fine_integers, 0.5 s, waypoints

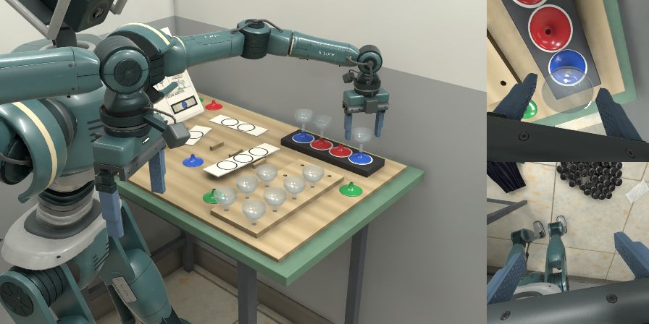R 319 -267 357, 0 0 -100, 0 -100 0, 110. L 494 584 112, 0 0 -100, 84 54 0, 74. Base. Camera 719 -872 807, -32 82 -48, 93 36 -1
31911,-26715,35677,-31405,5,-8,11000,49355,58430,11233,15066,27517,-4,7398,0,0,0

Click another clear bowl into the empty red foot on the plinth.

31889,-26735,35678,-31404,6,-12,11000,49229,58232,12759,15075,27496,23,7699,-3,0,-1
